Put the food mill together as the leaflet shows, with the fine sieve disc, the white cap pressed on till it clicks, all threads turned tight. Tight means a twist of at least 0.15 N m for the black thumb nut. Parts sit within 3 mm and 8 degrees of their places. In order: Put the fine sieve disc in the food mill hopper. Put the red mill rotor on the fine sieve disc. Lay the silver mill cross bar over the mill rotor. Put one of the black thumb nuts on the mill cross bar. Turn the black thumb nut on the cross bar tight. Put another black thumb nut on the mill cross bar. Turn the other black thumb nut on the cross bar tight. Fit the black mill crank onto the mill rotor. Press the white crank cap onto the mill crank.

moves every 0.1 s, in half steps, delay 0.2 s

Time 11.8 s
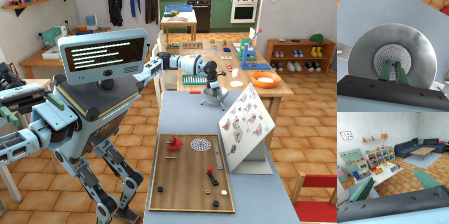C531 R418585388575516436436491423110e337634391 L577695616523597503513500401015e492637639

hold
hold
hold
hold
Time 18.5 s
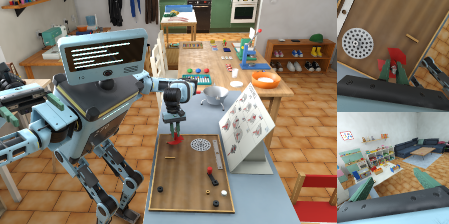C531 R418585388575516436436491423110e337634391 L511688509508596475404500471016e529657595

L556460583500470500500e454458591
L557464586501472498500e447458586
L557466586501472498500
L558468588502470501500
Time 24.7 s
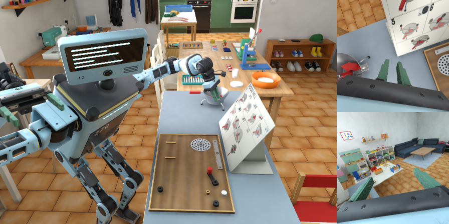C531 R417585388575516436436491423110e338634391 L570672560538592488439515422021e509645626

Re499500502 L482524392497536501497e545526446
L480524395497536503500
L482528396495538507500
L480532395494540508500
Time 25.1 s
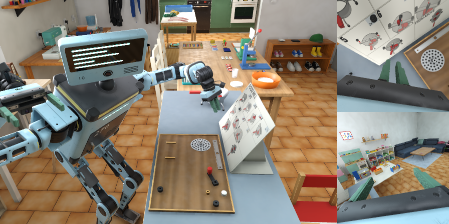C531 R417584388575516436436491423110e337634391 L566677536534591477421514441015e520650614

L477534396492540509500
L480536400491540511500
L479540402491540511497
L480548404492540508500
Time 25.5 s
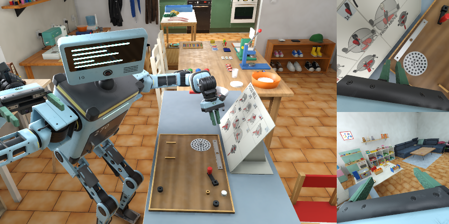C531 R418585388575516436436491423110e338634391 L561684513519592465406507467015e527657599

L484552412494538504500e514526437
L487548434495530502500
L492540457496520500500
L497524481498510499500
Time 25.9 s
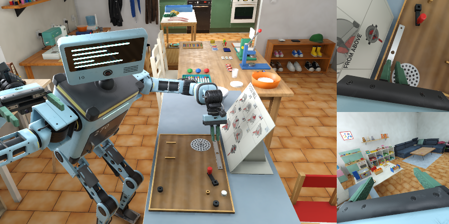C531 R417585388575516436436491423110e338634391 L557695492502591458400500496012e531663585

L500508496
hold
hold
hold
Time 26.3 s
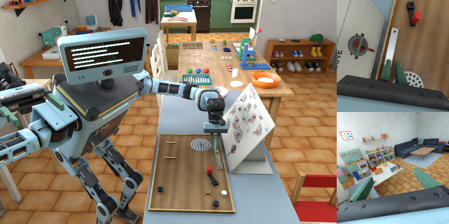C531 R417585388575516436436491423110e338634391 L557699488499590456400500503012e531665583

hold
L501514494
L501526487
L501526487
L500518489
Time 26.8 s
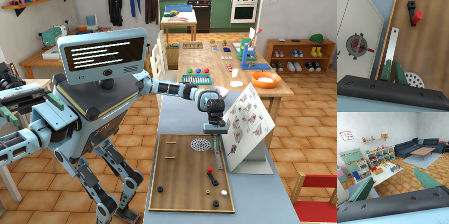C531 R417585388575516436436491423110e338634390 L557701488499590457400500503012e531666583

L497510488
L496504485
L495502482
L495502482
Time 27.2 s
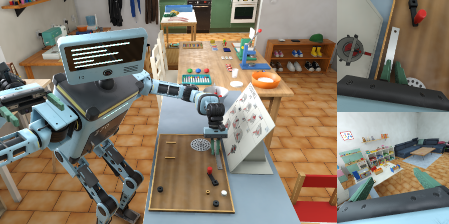C531 R417585388575516436436491423110e338634391 L557705484499590456400500503012e531668579

L495502482
L495502482
L495502481
L495502481
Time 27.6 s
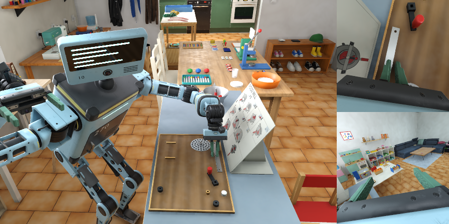C531 R417585388575516436436491423110e338634391 L555705480499590456400500503012e531668576

L495502482
L495502482
L495502482
L495502482
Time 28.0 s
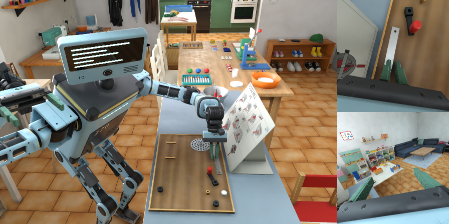C531 R417585388575516436436491423110e338634390 L554705477499590457400500503012e531668573

L495502481
L495502481
L495502482
L496500485499500502506
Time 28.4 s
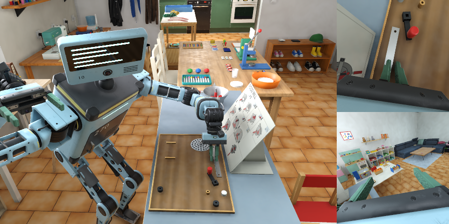C531 R417585388575516436436491423110e338634391 L553705473499590457400500503012e532668569

L501492494
L507484503498500499514
L515480511
L518484514500500500500
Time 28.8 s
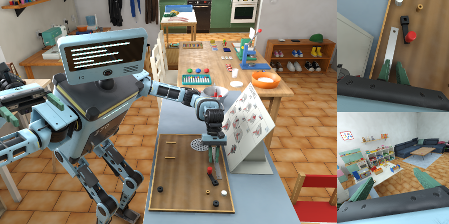C531 R418585388575516436436491423110e338634391 L553703471499590456400500503032e532668568

L511492509
hold
hold
L504510495
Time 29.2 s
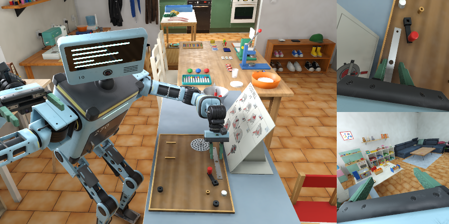C531 R418585388575516436436491423110e338634391 L556701473499590456400500503032e532667569

L507518490500498500500
L505520489
L501516492
hold
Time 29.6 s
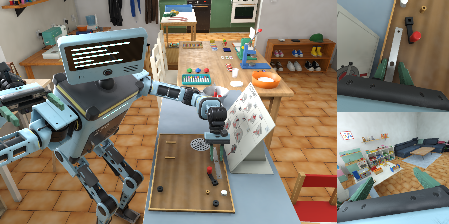C531 R418585388575516436436491423110e338634391 L557704471499590456400500502032e532668567

hold
L500502500500500500479
hold
hold
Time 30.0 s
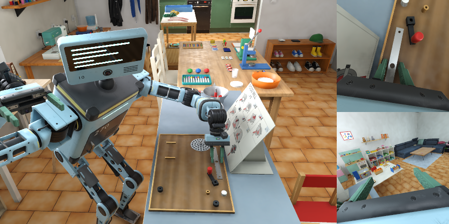C531 R417585388575516436436491423110e338634391 L557705471499590456400500502029e532668567

hold
hold
hold
L502474501500490500500
L504444506500476500500
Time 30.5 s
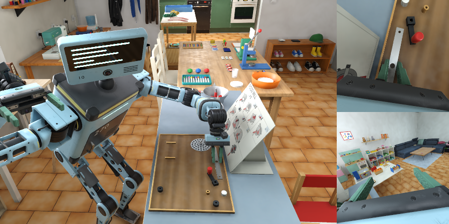C531 R417585388575516436436491423110e338634390 L557705471499590456400500502021e532668567

L508418521500460500500
L509408539502448501500
L513410556500444500500
L515418570500442500500
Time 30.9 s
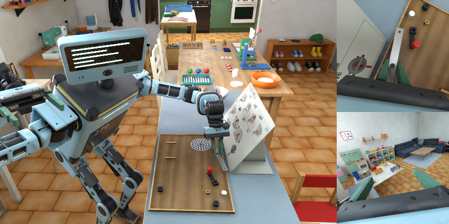C531 R418585388575516436436491423110e338634390 L558689476511590458403500474021e533662570

L514430583500442500500
L515440591502442501500
L515450596502442501500
L516456599502442501500
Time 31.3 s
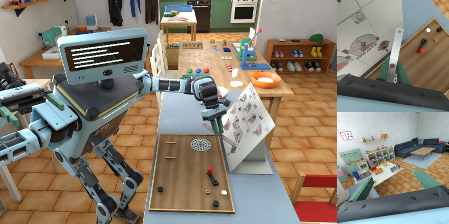C531 R418585388575516436436491423110e338634390 L561673493529590466424500435021e533654581

L516460603500444500500e487470560
L515466607500444500500
L513472610502442501500
L514474609502442501500e478478556
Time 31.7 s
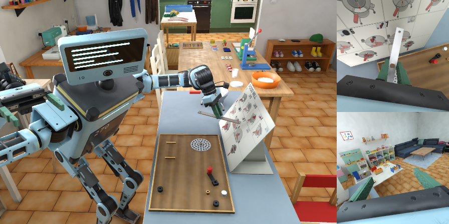C531 R418585388575516436436491423110e337634391 L564665513540590480454500411021e531650591

L513478610502442501500e474468554
Re501500498 L512482612502442501500
L512488612500442500500
L511490611500442500500
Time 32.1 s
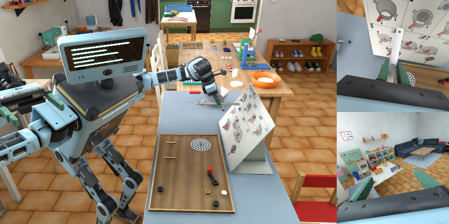C531 R418585388575516436436491423110e338634390 L567659541544590501503500400021e525644607

L511490611502442501500e472486545
Re500500500 L510496609502444501500e465476546
Re506502496 L507498599500450500500e466474544
Re503502497 L506500587500454500500e469476537
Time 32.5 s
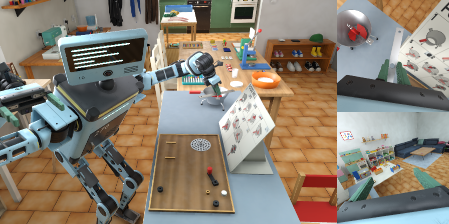C531 R417585388575516436436491423110e337634391 L569658565539590520546500411021e518641617

Re499500502 L504502580502458501500e473480527
L504502571503462499500e475486522
Re500502500 L504504565501466498500e479488519
L504506565500466500500e479490517
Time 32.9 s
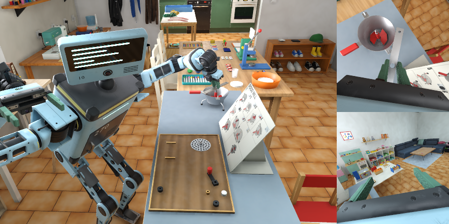C531 R418585388575516436436491423110e337634391 L570658584530590532572500431021e511637624

Re505500498 L504510571500462500500e481492518
L505512559500468500500e484500513
L504506532501484498500e493502506
hold
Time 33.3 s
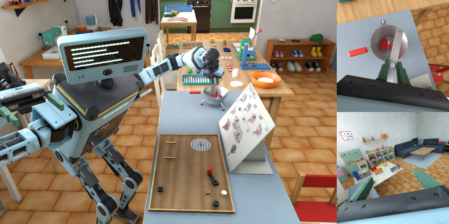C531 R418585388575516436436491423110e338634391 L571661598521590538588500452021e507635628

hold
hold
hold
L502524520500486500500
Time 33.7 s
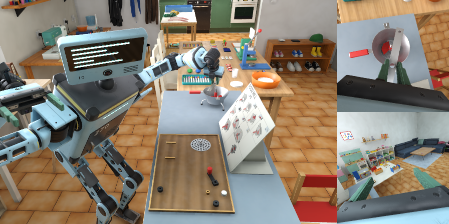C531 R417585388575516436436491423110e337634391 L572661599521590539589500454021e507635628

L506546542500470500500
L508548552499466502500
L507536549500466500500
Re501500498 L507524544500468500500e502514501
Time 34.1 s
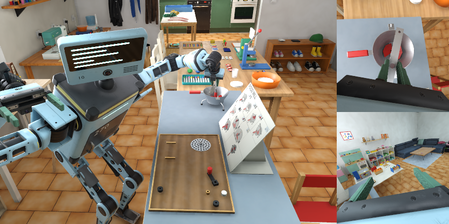C531 R418585388575516436436491423110e337634391 L573668606513590542595500470021e506638629

L505516539500472500500
L505510535502476501500
L504502526500482500500
L501500513500490500500
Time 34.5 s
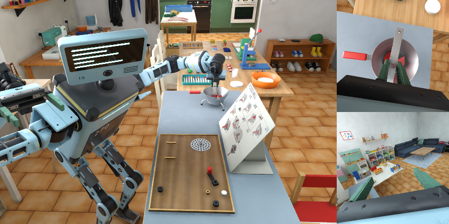C531 R418585388575516436436491423110e338634391 L574672615503590544600501492021e507640629

hold
hold
L500500500
L502500501
L507502499
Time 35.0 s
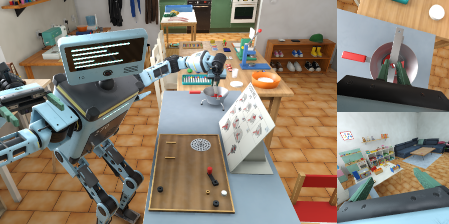C531 R418585388575516436436491423110e338634391 L574673617501590544600501496021e507639628

L514504497
L514508497
L509510500
L504514500
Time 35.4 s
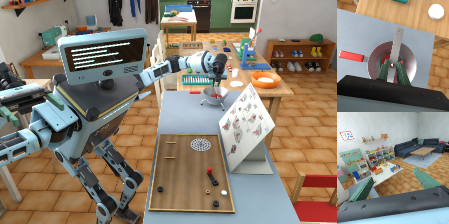C531 R418585388575516436436491423110e338634391 L576674617501590544600501496021e508639627

L503518499
hold
L500502500
hold
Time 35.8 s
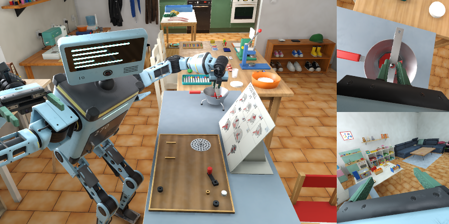C531 R418585388575516436436491423110e338634391 L577677617501590544600501496021e509639627

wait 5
L500500500
L500504500
L500510500
L500514500498500499500
L500516500
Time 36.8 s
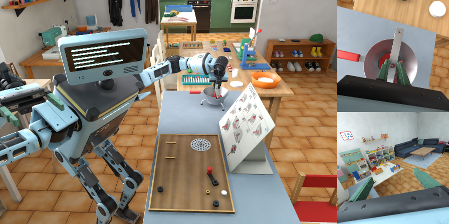C531 R418585388575516436436491423110e338634391 L577678617501590544600501496021e508640627

L500516500
L500516500
hold
L500502500
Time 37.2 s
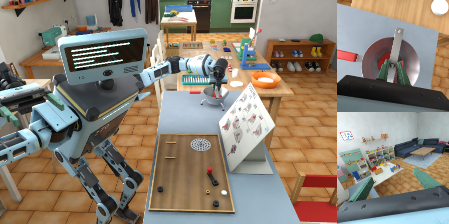C531 R418585388575516436436491423110e338634391 L577681617501590543600500496021e508640628

hold
hold
L500502500500500500514
hold
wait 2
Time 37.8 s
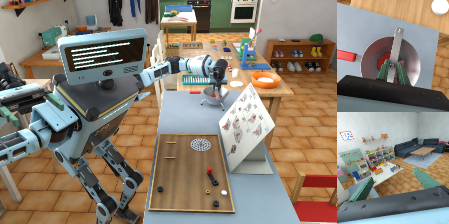C531 R417585388575516436436491423110e338634391 L577682617502590543600500496029e508640628

L496488494500502500500
L491468481498504499500
L482460455494510498500
L471468426492516494500
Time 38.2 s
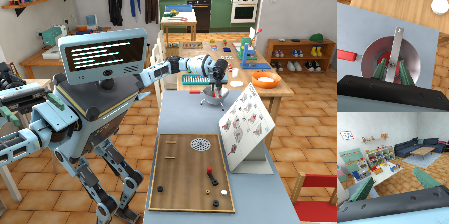C531 R418585388575516436436491423110e338634391 L577681616502590543600500495035e508640628

L463480410490522489500
L462488403484526482500
L463492399479528478500
L462494396476530474500
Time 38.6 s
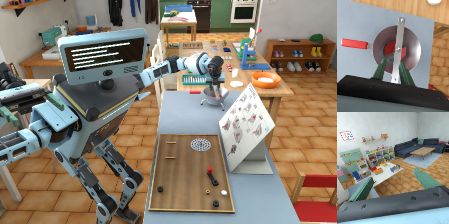C531 R418585388575516436436491423110e338634391 L570674599514592536598492481035e506641630

L463496395476530474500
L462498396477528477500
L460500396480526480503
L458500397483524488500
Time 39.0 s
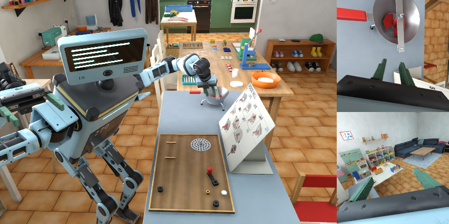C531 R417585388575516436436491423110e338634391 L562672576538591515588469464035e503642632

L457502398487520494500
L456504400489518500500
L454504399490518502500e543474456
L454504399492518503500e546466448
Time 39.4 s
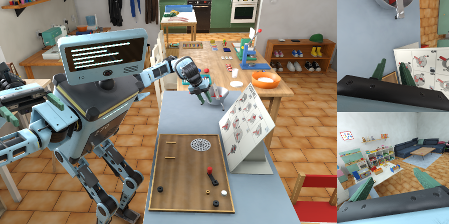C531 R417585388575516436436491423110e338634391 L554672557547588499579458455038e506640629

L454506399492518503500
L453506401492518503500
L453506401491518505500
L453508401491518505500
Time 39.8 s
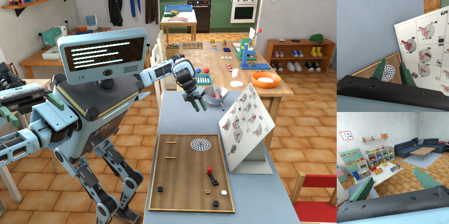C531 R417585388575516436436491423110e338634390 L544673534545589488573456447038e517634617

L453508401491518505500e538478423
L454508404493518506500e533478418
L453510403493518506500e530484415
L453510403493518506500e526490411
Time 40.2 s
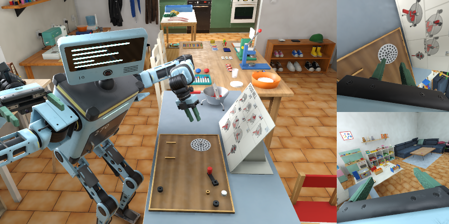C531 R418585388575516436436491423110e338634391 L532675510539589476566455439038e528628596

L454512404494518504500e521496407
L454512404494516504500e515498404
L452514405498516506500e510500402
L452514405501516507500e503502397
